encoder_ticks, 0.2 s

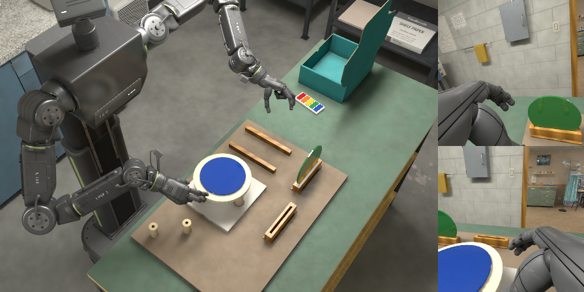R joints 14 35 -48 130 4 -56 86, 430 -13 1002, 18 66 -72, 98 -12 14, 70, tips 13 -2 105, 20 81 106, 5 80 105, -8 34 55, -18 32 50. L joints 43 95 -67 130 11 -43 123, 476 370 1074, 48 -29 -83, -78 -58 -25, 61, tips 13 -2 105, 20 -76 105, 6 -76 105, -8 -34 55, -18 -33 50. Torso joints 831. Base. Camera 992 -566 2205, -40 48 -78, 78 62 -2
2204,2450,1501,3528,2091,1411,3029,70,13,-2,105,20,81,106,5,80,105,-8,34,55,-18,32,50,2542,3125,1285,3525,2173,1564,3442,61,13,-2,105,20,-76,105,6,-76,105,-8,-34,55,-18,-33,50,831,0,0,2048

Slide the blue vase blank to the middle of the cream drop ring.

2230,2556,1561,3541,2215,1460,3018,70,13,-2,105,20,81,106,5,81,106,-9,34,54,-18,32,50,2541,3125,1285,3525,2173,1564,3443,61,13,-2,105,20,-77,105,6,-76,105,-8,-34,54,-18,-33,50,831,0,0,2048
